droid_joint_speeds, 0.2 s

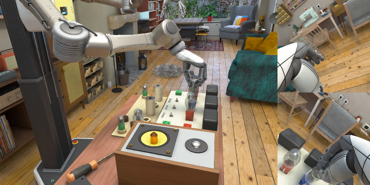R joints 40 47 -50 90 29 -65 61, 738 -319 173, 0 0 -100, 98 -18 0, 3, tips 17 41 134, 26 60 136, 7 60 135, -10 43 71. L joints 58 47 -45 116 44 -95 65, 677 167 397, 0 0 -100, -100 0 0, 104, tips 9 10 133, 25 -112 135, 7 -113 135, -11 -113 131. Torso joints 858. Camera 607 -1113 488, -11 91 -40, 99 9 -5

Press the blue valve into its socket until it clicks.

[-0.03, -0.05, -0.02, -0.09, -0.05, 0.07, 0.00, 0.96, 0.000, 0.000, 0.000, 0.000, 0.000, 0.000, 0.000, 0.000, 0.000, 0.000, 0.000, 0.000, 0.01, -0.01, -0.01, -0.03, 0.00, 0.01, -0.01, 0.00, 0.000, 0.000, 0.000, 0.000, 0.000, 0.000, 0.000, 0.000, 0.000, 0.000, 0.000, 0.000, -0.001]
